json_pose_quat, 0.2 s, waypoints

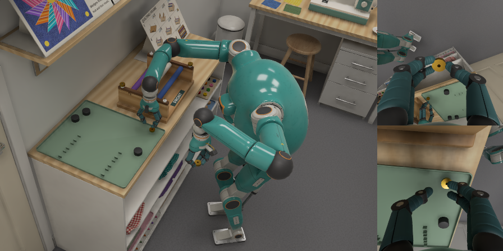R 506 -51 57, 0 0 -100, -91 41 0, 28, tips 0 -23 145, 12 22 147, -12 22 147. L 351 341 216, 0 1 -100, 87 50 0, 18, tips 0 18 145, 12 -17 146, -12 -18 147. Base. Camera 627 1323 1403, -16 -70 -70, -99 14 8
{"right": {"position": [0.506, -0.051, 0.057], "rotation": [0.000, -0.542, 0.841, -0.001], "gripper": 0.028, "thumb": [0.000, -0.023, 0.145], "index": [0.012, 0.022, 0.147], "middle": [-0.012, 0.022, 0.147]}, "left": {"position": [0.351, 0.341, 0.216], "rotation": [0.004, -0.501, -0.866, -0.002], "gripper": 0.018, "thumb": [0.000, 0.018, 0.145], "index": [0.012, -0.017, 0.146], "middle": [-0.012, -0.018, 0.147]}, "base": [0.000, 0.000, 0.000]}

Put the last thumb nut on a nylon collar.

{"right": {"position": [0.501, -0.023, 0.061], "rotation": [0.001, -0.521, 0.854, -0.001], "gripper": 0.033, "thumb": [0.000, -0.026, 0.145], "index": [0.012, 0.025, 0.147], "middle": [-0.012, 0.025, 0.147]}, "left": {"position": [0.351, 0.341, 0.217], "gripper": 0.004, "thumb": [0.000, 0.006, 0.141], "index": [0.012, -0.008, 0.142], "middle": [-0.012, -0.007, 0.143]}}
